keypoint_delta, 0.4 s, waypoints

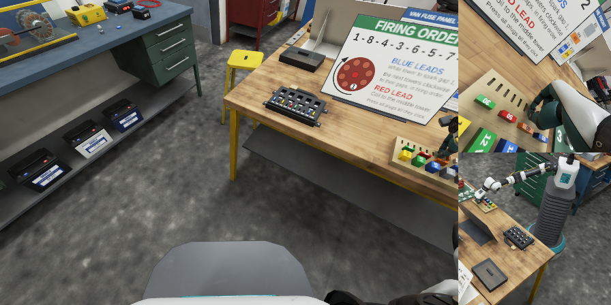R 725 494 352, 12 99 -11, 58 2 81, 0, tips 17 39 123, 17 57 124, 7 44 68, -10 40 60, -21 39 54. Base. Camera 531, 0 81 59, 100 0 0

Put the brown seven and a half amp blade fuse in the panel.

R517497488473504519473504519t500507498i501492496m500500496r500501497l500501498 B500500500
